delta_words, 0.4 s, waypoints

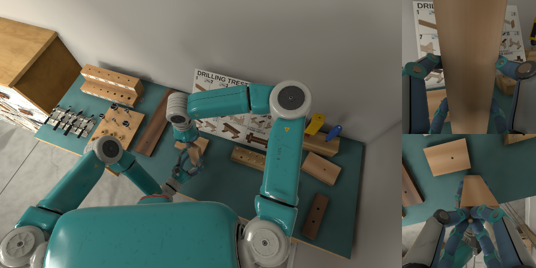R -96 762 347, 1 100 -1, 15 -1 -99, 8, tips 0 -9 124, 12 0 124, 0 11 124, -9 0 123. L -85 903 337, 59 0 81, 58 -70 -42, 79, tips 0 47 123, 45 0 122, 0 -45 123, -47 0 123. Base. Camera 1025, -6 90 44, 100 7 0

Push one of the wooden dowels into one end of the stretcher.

R right 2 up 14 near 2 open 48t500475499i523500499m500524499r474500500 L right 0 tipaway 0 close 15t500457484i441496461m506560461r555495472 B500500500
